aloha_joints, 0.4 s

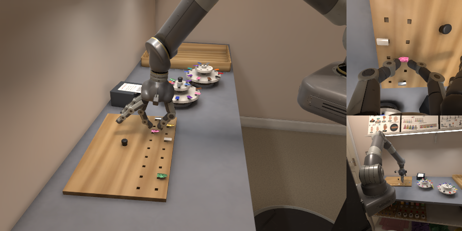R joints -56 54 -28 95 30 43 -49, 550 352 57, 6 6 -100, 73 68 8, 15, tips 0 -20 176, 30 125 156, 0 18 178, -30 124 157. Torso joints 777. Base. Camera -113 880 580, 63 -59 -50, -67 -74 2
[-0.980, 0.944, -0.496, 1.656, 0.523, 0.746, -0.850, 0.10, 0.000, -0.020, 0.176, 0.030, 0.125, 0.156, 0.000, 0.018, 0.178, -0.030, 0.124, 0.157, 0.777, 0.000, 0.000, 0.000]

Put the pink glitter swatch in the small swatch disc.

[-0.970, 0.961, -0.482, 1.650, 0.535, 0.728, -0.851, 0.03, 0.000, -0.015, 0.176, 0.030, 0.125, 0.156, 0.000, 0.013, 0.178, -0.030, 0.125, 0.157, 0.777, 0.000, 0.000, 0.000]
